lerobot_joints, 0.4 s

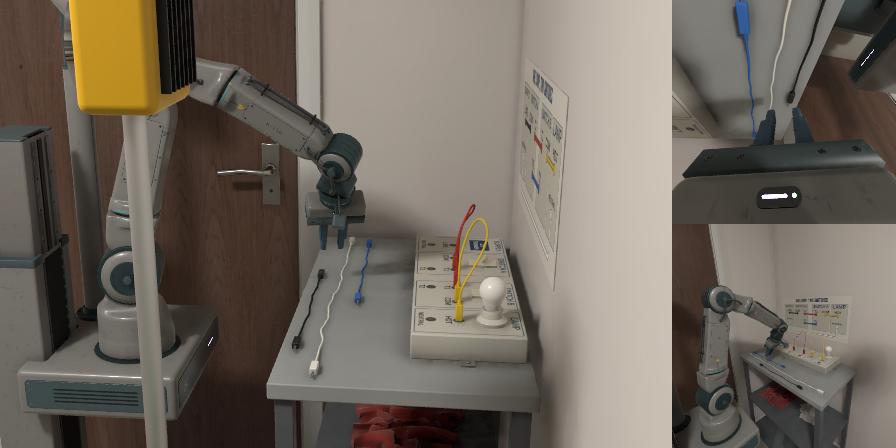R joints -11 6 -8 116 32 67 63, 430 127 953, -11 47 -88, -97 -25 0, 24. Torso joints 381. Base. Camera 595 -1491 1482, -9 95 -29, 100 10 0
{"j1.pos": -11.1, "j2.pos": 6.5, "j3.pos": -8.3, "j4.pos": 116.0, "j5.pos": 31.8, "j6.pos": 67.2, "j7.pos": 63.4, "grip.pos": 22, "t1.pos": 381.0, "forward.pos": 0.0, "left.pos": 0.0, "turn_left.pos": 0.0}

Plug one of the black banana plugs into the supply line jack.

{"j1.pos": -8.3, "j2.pos": 5.8, "j3.pos": -8.8, "j4.pos": 128.7, "j5.pos": 49.9, "j6.pos": 60.1, "j7.pos": 55.4, "grip.pos": 22, "t1.pos": 381.0, "forward.pos": 0.0, "left.pos": 0.0, "turn_left.pos": 0.0}
